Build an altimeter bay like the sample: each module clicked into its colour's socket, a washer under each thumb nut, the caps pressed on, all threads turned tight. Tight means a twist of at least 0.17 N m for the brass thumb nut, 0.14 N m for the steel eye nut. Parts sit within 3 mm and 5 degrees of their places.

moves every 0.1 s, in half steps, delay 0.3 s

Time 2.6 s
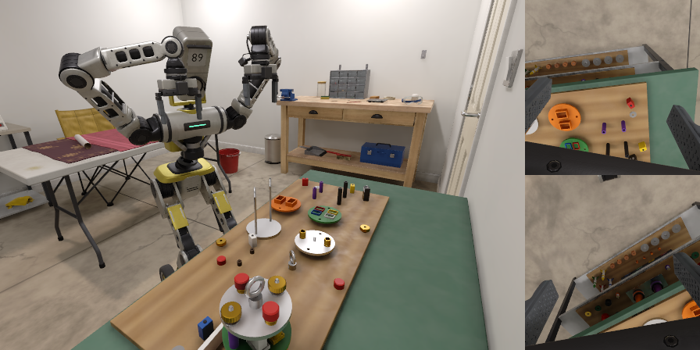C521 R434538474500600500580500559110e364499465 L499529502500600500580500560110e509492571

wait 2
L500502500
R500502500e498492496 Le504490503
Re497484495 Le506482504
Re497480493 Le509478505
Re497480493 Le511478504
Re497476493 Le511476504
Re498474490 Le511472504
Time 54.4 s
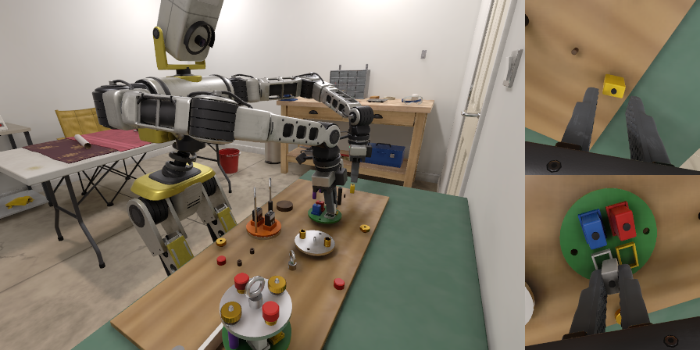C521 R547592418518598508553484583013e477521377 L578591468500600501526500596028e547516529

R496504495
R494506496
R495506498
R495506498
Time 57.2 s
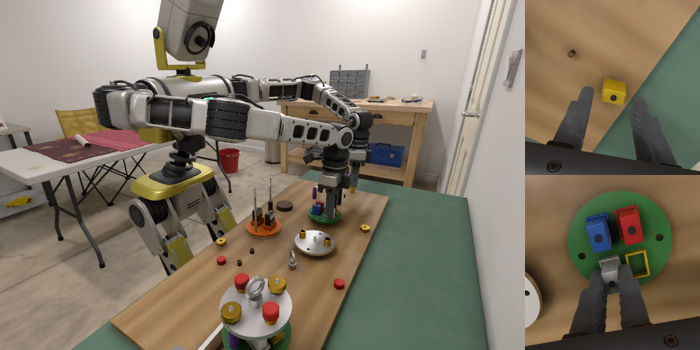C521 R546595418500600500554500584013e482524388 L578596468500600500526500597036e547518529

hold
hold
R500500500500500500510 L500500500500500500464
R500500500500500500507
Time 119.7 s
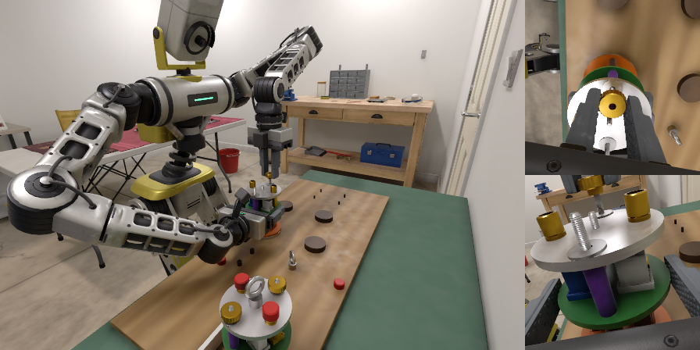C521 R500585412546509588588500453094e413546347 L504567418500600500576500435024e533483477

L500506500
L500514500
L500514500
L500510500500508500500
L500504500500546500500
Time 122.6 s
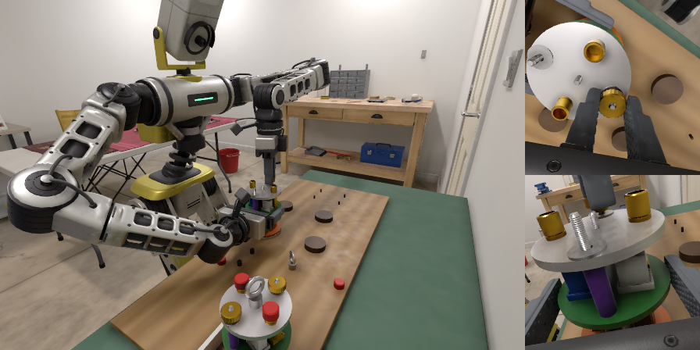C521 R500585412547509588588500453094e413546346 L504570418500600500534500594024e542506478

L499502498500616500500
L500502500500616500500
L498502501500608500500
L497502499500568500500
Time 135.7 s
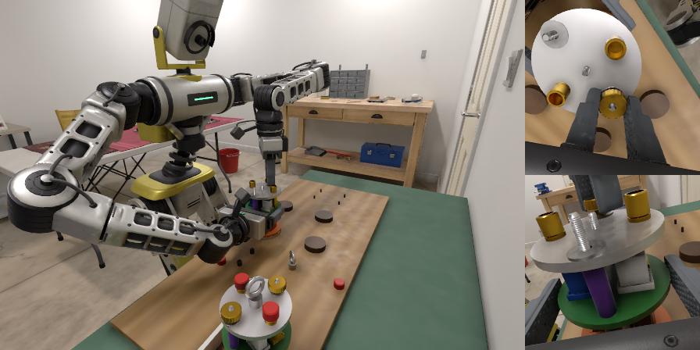C521 R500585412546509588588500453094e413545346 L504571418500600500501500600023e543507478

L500498500501614502500
L500498500501614502500e501502502
L498498501500616500500
L498498501500616500500
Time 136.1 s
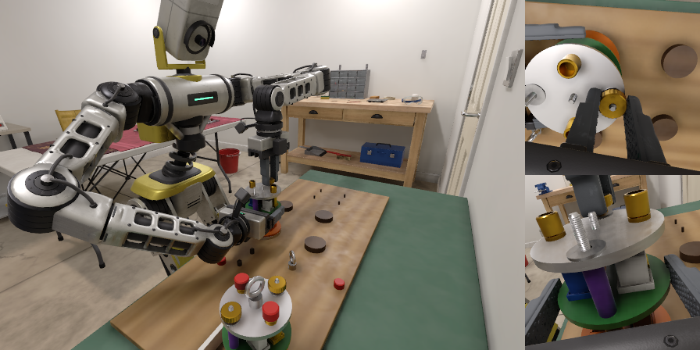C521 R500585412546509588588500453094e413545346 L504571418500600500575500567023e543510478

L500498500500606500500
L500498500500568500500
hold
hold
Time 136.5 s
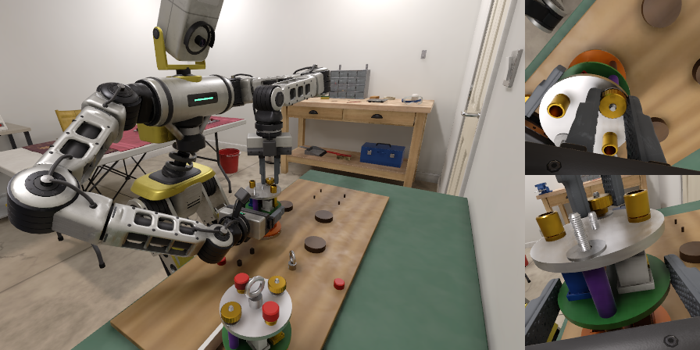C521 R500585412546509588589500453094e413546346 L504571418500600500599500488023e543511478

hold
hold
L500498500500500500500
L500496500
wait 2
L501496502500454500511
L501496502500406500500
L500498500500388500500e498484501
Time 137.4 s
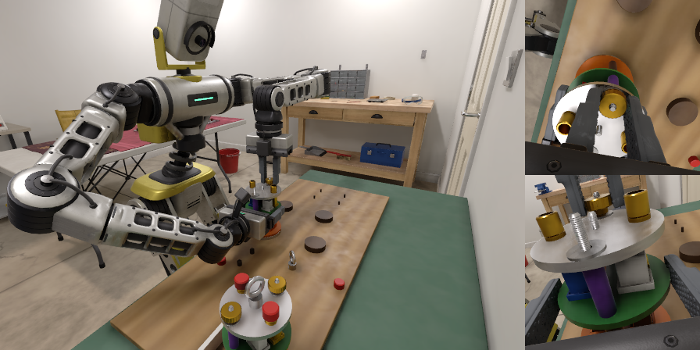C521 R500585412546508588588500453094e413546346 L504571418500600500591500460023e543512478

L500500500500386500500
L500500500498386501500
L500500500500386500500
L500500500500386500500
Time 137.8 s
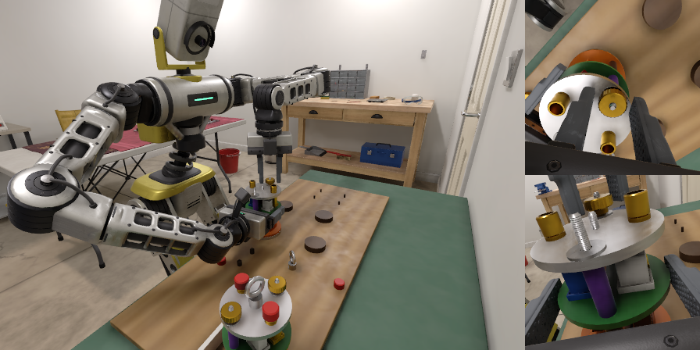C521 R500585412546509588588500453094e413546346 L504571418500600500599500512034e543510478

L500500500500386500500
L500500500500386500500
L500500500500386500500
L498500501500386500500e498486501
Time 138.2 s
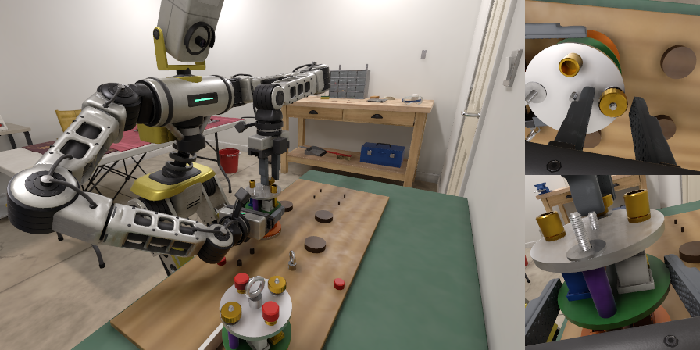C521 R500585412546509588588500453094e413546346 L504571418500600500558500582034e543508478

L500500500500386500500
L500500500500386500500
L500500500500386500500
L500500500500386500500
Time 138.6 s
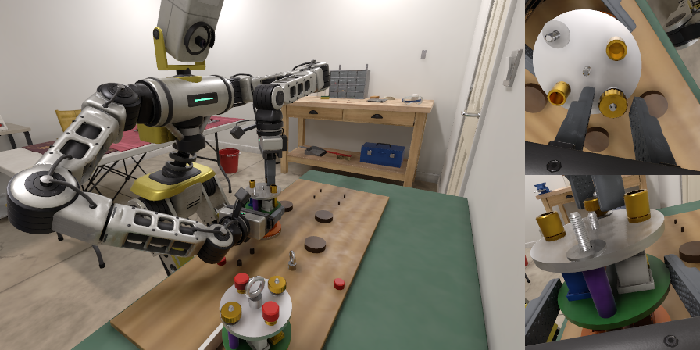C521 R500585412546509588588500453094e413546346 L504571418500600500478500598034e543506478

L500500500500384500500e495480498
L500500500499384498500
L500500500499386498500
L500500500500386500500
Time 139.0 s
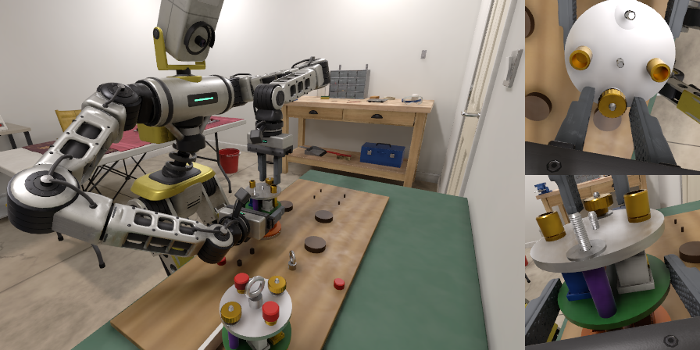C521 R500585412546509588588500453094e413546346 L504571418500600501413499549034e542504478

L500500500500386500500
L500500500500386500500
L500500500500386500500
L500500500500386500500
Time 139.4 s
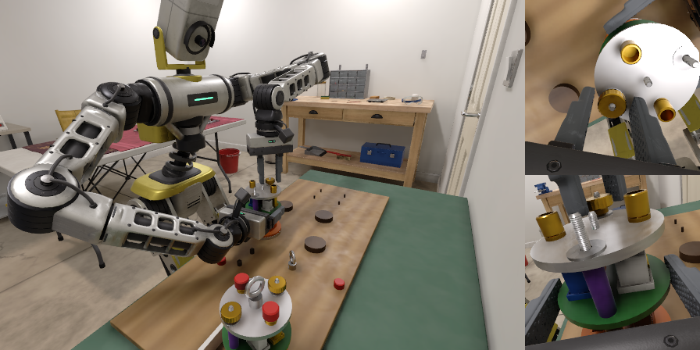C521 R500585412546509588588500453094e413546346 L504571418500600500405500467034e541500478

L500500500500386500500e490476498
L500500500500386500500
L500500500500386500500
L500500500500386500500
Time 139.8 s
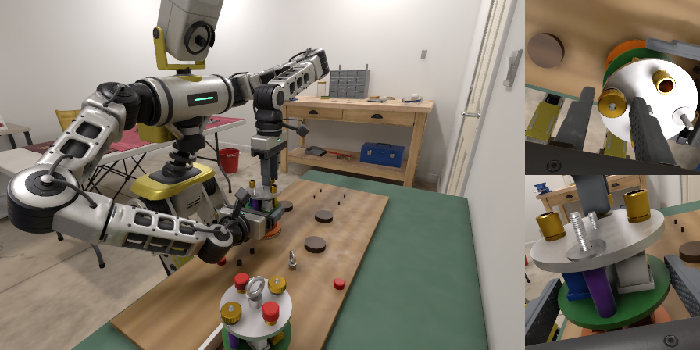C521 R500585412546509588588500453094e413546346 L504571418500600500471500404034e540496478

L500500500500394500500
L498500501500432500500
hold
L500500500
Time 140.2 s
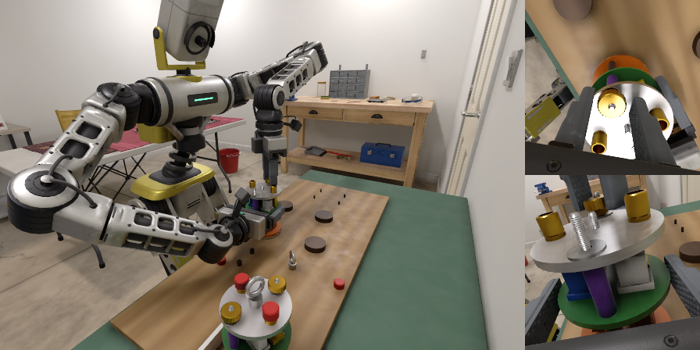C521 R500585412546509588588500453094e413546346 L504571418500600500542500409034e538493477

hold
L500500500500500500500
hold
L500500500500526500466
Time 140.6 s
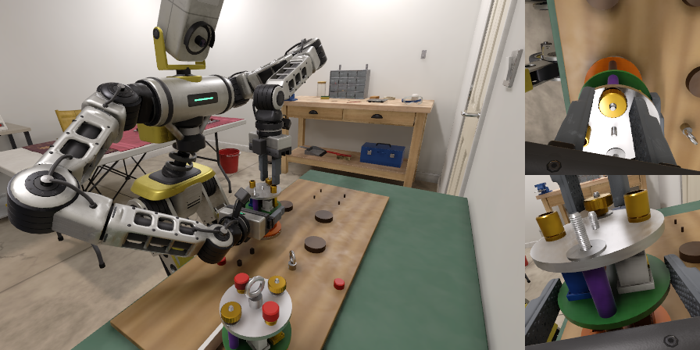C521 R500585412546509588588500453094e413546346 L504571418500600500567500426034e537491477

L500500500500570500500
L500500500500602500500
L500500500500612500500
L500500500500614500500
L500500500500614500500
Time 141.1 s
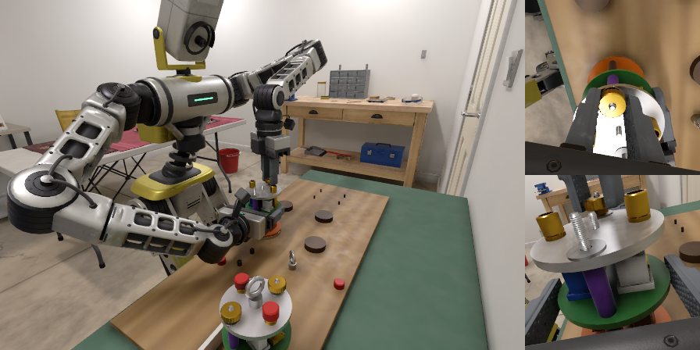C521 R500585412546509588588500453094e413546346 L504571418500600500540500408023e539494477

L500500500500614500500e504512500
L499500498500614500500
L499500498500614500500
L500500500500614500500
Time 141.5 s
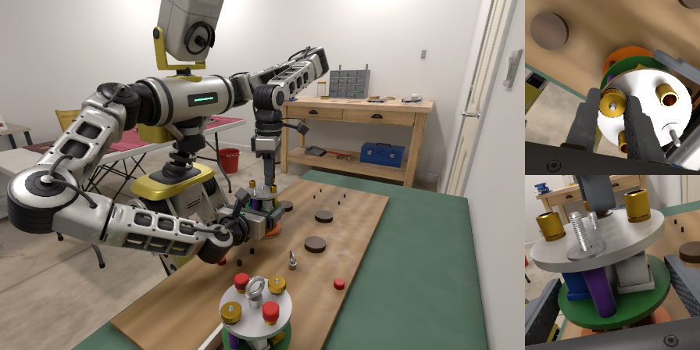C521 R500585412546509588588500453094e413546346 L504571418500600500468500405023e540497478

L500500500500614500500
L499500498500614500500
L499500498500614500500
L499500498500614500500e503508501
